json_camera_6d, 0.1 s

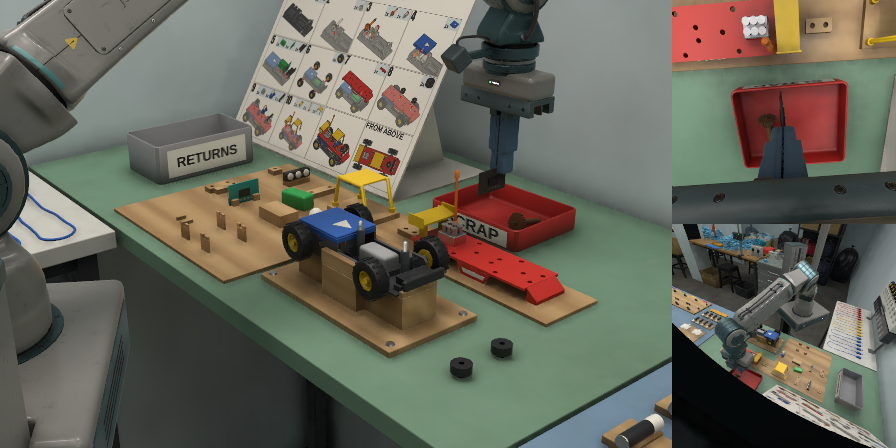R 210 -78 1177, 0 92 38, -63 -30 72, 0. Base. Camera 476, -1 -92 -39
{"arm": {"position": [0.210, -0.078, 1.177], "rotation": [-0.775, 0.242, -0.584, -0.632, -0.297, 0.716], "gripper": 0.000}, "base": [0.000, 0.000, 0.000]}

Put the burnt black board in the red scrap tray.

{"arm": {"position": [0.216, -0.072, 1.204], "rotation": [-0.775, 0.249, -0.581, -0.632, -0.298, 0.716], "gripper": 0.000}, "base": [0.000, 0.000, 0.000]}
